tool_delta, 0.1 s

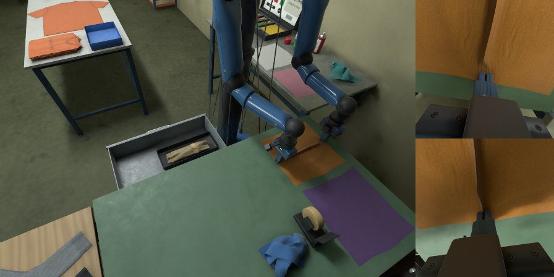R 342 836 547, 0 100 0, 46 0 -89, 2. L 593 836 676, 0 100 0, -45 0 89, 2. Base. Camera 1007, 1 78 63, 100 -2 0

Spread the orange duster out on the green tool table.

R499500502500500500498 L500500503500500500498 B500500500
